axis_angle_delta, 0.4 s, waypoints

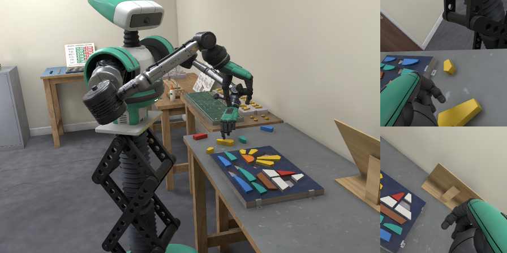R 476 -262 1220, 1 0 -100, 87 49 1, 27, tips 15 18 125, 15 76 126, 7 44 74, -10 40 66, -21 39 60. L 315 318 891, -1 -3 -100, 17 98 -3, 26, tips 15 -19 124, 15 -75 125, 6 -44 75, -10 -40 66, -21 -39 60. Base. Camera 665 -1371 1522, -28 90 -32, 96 28 -5

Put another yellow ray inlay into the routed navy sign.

right position: 0.0 0.0 0.0; gripper: 2.7; thumb: 0.0 0.0 0.0; middle: 0.0 0.0 0.0; ring: 0.0 0.1 -0.1; little: 0.0 0.0 0.0
left position: -0.1 0.0 -2.3; rotation: 0.28 -0.26 0.93 0.1; gripper: 1.8; thumb: 0.1 -0.6 -0.1; index: 0.1 0.4 0.0; middle: 0.0 0.0 -0.2; ring: 0.0 0.0 -0.2; little: 0.0 0.0 0.0
base: 0.0 0.0 0.0
